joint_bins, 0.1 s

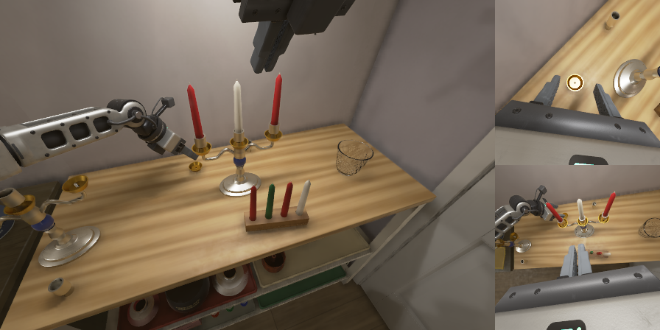R joints 128 33 -85 114 -80 85 64, 398 -51 405, 52 19 -83, 34 -94 0, 5. L joints 80 34 -91 68 -86 48 -17, 628 140 88, 38 -41 -83, -73 -68 1, 64. Torso joints 376. Base. Head -5 43. Camera 123 -7 481, 73 -6 -68, -8 -100 0

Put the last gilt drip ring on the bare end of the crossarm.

128 128 128 128 128 128 128 17 127 127 128 126 128 127 127 149 128 128 128 128 128 128
